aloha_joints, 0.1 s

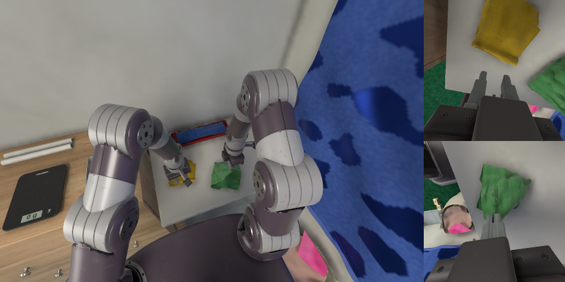R joints 10 14 35 112 0 19 -99, 353 -244 143, -1 0 -100, 100 -2 -1, 2. L joints -33 48 -5 118 -1 16 38, 387 -19 110, 5 -3 -100, 8 -100 3, 30. Torso joints 734. Base. Head -20 52. Camera 13 -27 826, 58 -21 -79, -34 -94 0
[-0.570, 0.837, -0.082, 2.053, -0.015, 0.278, 0.663, 0.32, 0.181, 0.239, 0.616, 1.962, -0.008, 0.335, -1.725, 0.02, 0.734, 0.000, 0.000, 0.000, -0.350, 0.908]

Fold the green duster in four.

[-0.570, 0.837, -0.082, 2.053, -0.016, 0.278, 0.663, 0.32, 0.222, 0.221, 0.586, 1.956, -0.008, 0.389, -1.826, 0.00, 0.734, 0.000, 0.000, 0.000, -0.349, 0.908]
